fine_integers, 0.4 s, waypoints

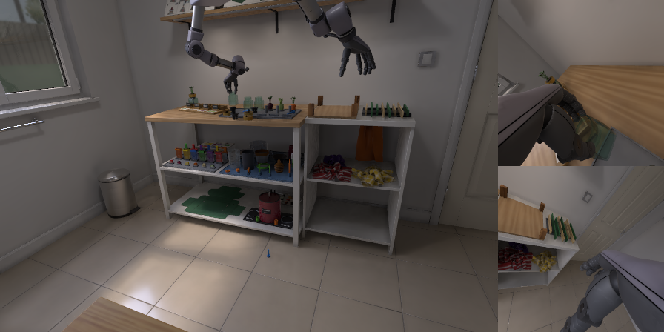R 354 -517 1130, 0 0 -100, 100 0 0, 96, tips 15 -12 123, 26 105 124, 5 106 125, -16 106 122, -40 102 103. L 247 452 992, 0 1 -100, 23 -97 -1, 43, tips 14 -14 124, 23 -72 125, 5 -73 125, -12 -41 57, -27 -38 53. Base. Camera -526 -1335 1206, 40 83 -37, 89 -46 -6
35395,-51727,113045,-22197,-22216,-10,9600,1501,-1206,12306,2592,10543,12444,500,10634,12532,-1610,10619,12174,-3972,10202,10318,24690,45196,99229,-31062,-3632,-48,4336,1434,-1386,12418,2272,-7183,12508,500,-7261,12530,-1159,-4112,5703,-2735,-3847,5290,0,0,0

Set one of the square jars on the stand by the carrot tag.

35398,-51704,113032,-22204,-22217,3,9600,1499,-1201,12307,2592,10539,12445,500,10631,12533,-1610,10615,12175,-3972,10200,10320,19163,53748,100971,-29107,-9908,91,2851,1670,-3805,11940,2178,-5953,12223,500,-5922,12124,-1161,-4237,5598,-2741,-3971,5089,-20,-12,-4
